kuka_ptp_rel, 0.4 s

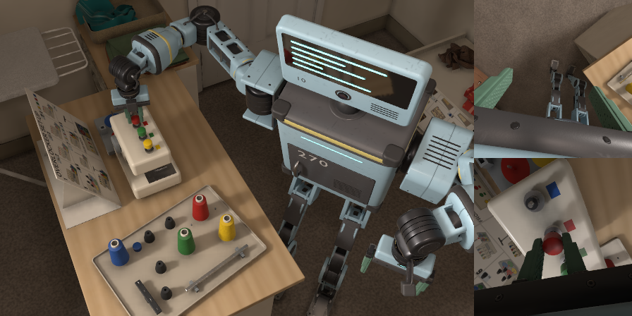R joints 102 124 -84 111 -86 89 -55, 179 -639 239, 1 0 -100, -68 73 -1, 27. L joints -6 136 42 115 -49 79 -128, 388 254 406, 1 -1 -100, 7 -100 1, 110. Torso joints 468. Base. Camera 961 176 1430, -54 -30 -79, -50 87 1

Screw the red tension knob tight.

R: PTP_REL {A1 -0.49, A2 0.03, A3 0.25, A4 0.22, A5 -0.14, A6 -0.25, A7 41.07}
R: GRIP(18.9)
L: PTP_REL {A1 0.05, A2 0.00, A3 0.02, A4 0.00, A5 0.02, A6 0.03, A7 0.01}
